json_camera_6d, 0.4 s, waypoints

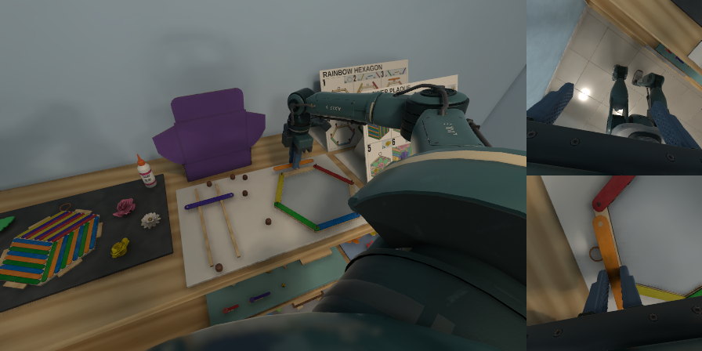R 103 -44 739, -1 75 66, 34 63 -70, 17. L -327 172 97, 0 74 67, 75 -44 49, 110. Base. Head -41 42. Camera 524, 0 -74 -67
{"right": {"position": [0.103, -0.044, 0.739], "rotation": [0.940, -0.221, 0.261, 0.342, 0.626, -0.701], "gripper": 0.017}, "left": {"position": [-0.327, 0.172, 0.097], "rotation": [-0.660, -0.504, 0.557, 0.752, -0.444, 0.488], "gripper": 0.110}, "base": [0.000, 0.000, 0.000], "head": [-0.721, 0.736]}

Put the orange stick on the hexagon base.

{"right": {"position": [0.118, -0.052, 0.764], "rotation": [0.937, -0.228, 0.265, 0.350, 0.630, -0.693], "gripper": 0.011}, "left": {"position": [-0.327, 0.172, 0.097], "rotation": [-0.660, -0.504, 0.558, 0.752, -0.443, 0.488], "gripper": 0.110}, "base": [0.000, 0.000, 0.000], "head": [-0.720, 0.736]}
